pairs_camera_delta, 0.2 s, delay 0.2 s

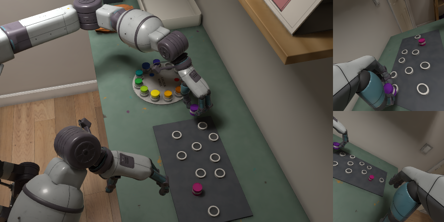R -84 206 971, 0 67 75, 100 -4 4, 119, tips 21 -14 152, 30 130 154, 6 130 155. L 104 -13 1336, 1 67 75, -80 -44 40, 23, tips 21 -36 153, 34 -79 154, 9 -79 154. Base. Camera 1088, 0 -67 -74

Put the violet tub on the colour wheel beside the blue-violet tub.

R: rotation rx=-0.1 ry=+0.0 rz=+0.0 thumb thumb_x=+0 thumb_y=+0 thumb_z=+0 index index_x=+0 index_y=+0 index_z=+0 | L: position x=-28 y=-72 z=+66 rotation rx=+0.0 ry=+0.8 rz=+1.4 grip=-15 thumb thumb_x=+1 thumb_y=-14 thumb_z=-4 index index_x=-1 index_y=+7 index_z=-2 middle middle_x=+0 middle_y=+6 middle_z=-2 | base forward=+0 left=+0 turn_left=+0.0
